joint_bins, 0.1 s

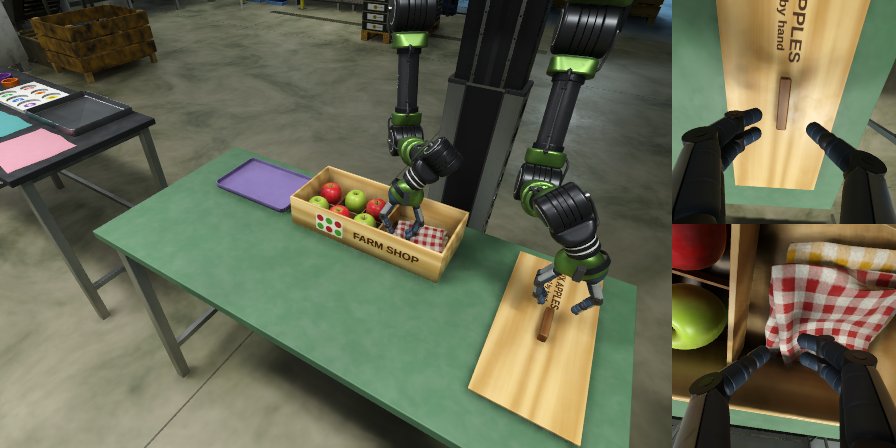R joints -38 8 109 -47 -113 -92, 471 -24 69, 17 3 -99, -38 93 -4, 31, tips 0 -24 144, 12 23 146, -12 25 146. L joints 11 19 103 -41 -107 -118, 542 379 108, 0 0 -100, -1 100 0, 49, tips 0 34 146, 12 -32 147, -12 -32 147. Torso joints 638. Base. Camera 1253 265 772, -65 -41 -64, -54 84 0

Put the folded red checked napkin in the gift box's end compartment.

129 130 123 129 128 128 52 128 125 130 128 131 129 128 130 129 128 128 128 128 128 128 99 128 128 128 128 128 128 128 128 128 128 128 128 128
